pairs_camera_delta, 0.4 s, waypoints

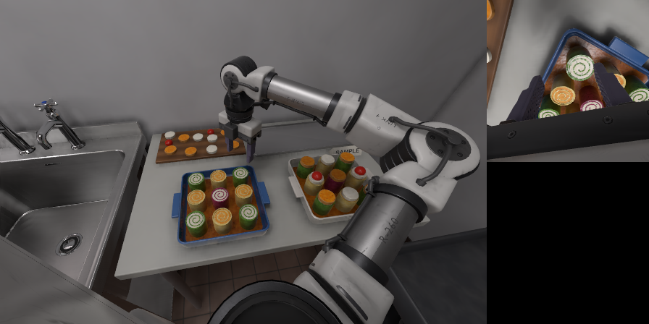R -11 -29 572, -1 71 70, 77 45 -45, 66. Base. Head 22 45. Camera 510, 0 -71 -71

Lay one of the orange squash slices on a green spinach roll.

position x=-22 y=-76 z=+117 rotation rx=+0.5 ry=+2.8 rz=+2.4 | base forward=+0 left=+0 turn_left=+0.0
